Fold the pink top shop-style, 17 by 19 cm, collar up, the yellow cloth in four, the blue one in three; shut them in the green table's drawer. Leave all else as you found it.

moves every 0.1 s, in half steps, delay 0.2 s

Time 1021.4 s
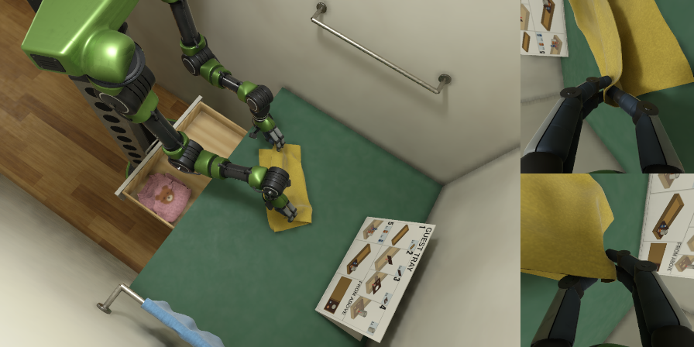C570 R551822320555572458562431462000t500501643i512505648m488504648e456797368 L543822391558562447450578537000t500504645i512498648m488498647e460799472

R473526498499500507500 L474526500499500507500
R473528498499500507500 L471530499499500507500
R472530496499500507500 L471532499499500507500
R473530498499500507500 L473532498499500507500
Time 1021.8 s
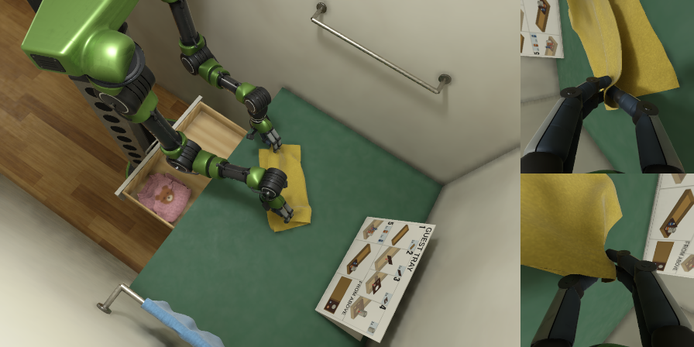C570 R548825320552574458564433462000t500501643i512505648m488504648e454797369 L539825391555564446447577537000t500504645i512498648m488498647e459800473

R473534498 L473532498499500507500
R473534498500500504500 L475534497
R475532497500500504500 L476534499500502504500
R480528498500500504500 L478530498500502504500
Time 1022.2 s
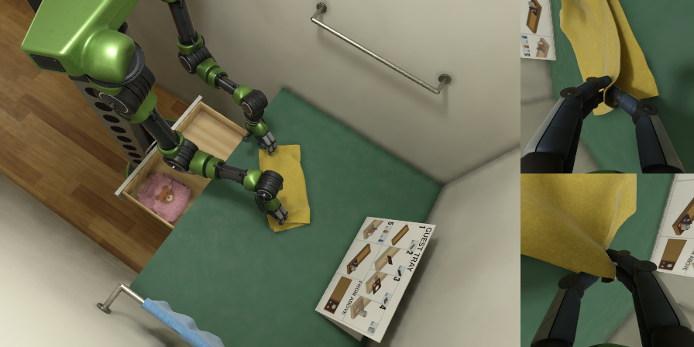C570 R544831319550576458567435463000t500501643i512505648m488504648e451798370 L535831390553565446444575536000t500504645i512498648m488498647e457800475

R482526499500500504500 L482526499
R487520499 L487518501499500503500
R491512499 L490512502
R496504500498500501500 L494506502
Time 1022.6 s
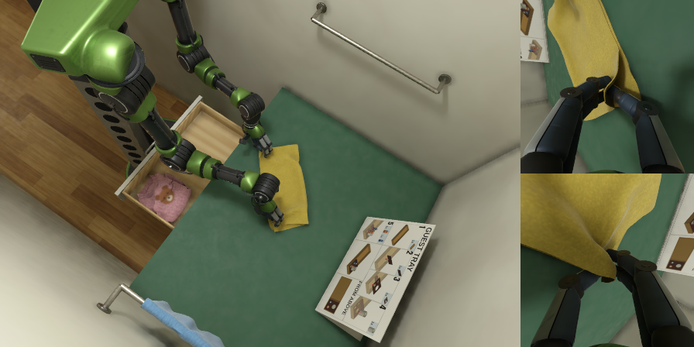C570 R540836319548577458568437463000t500501643i512505648m488504648e449799370 L532836390551567446443574537000t500504645i512498648m488498647e455801476

R496500500
hold
hold
hold
R501498502 Lt500476485
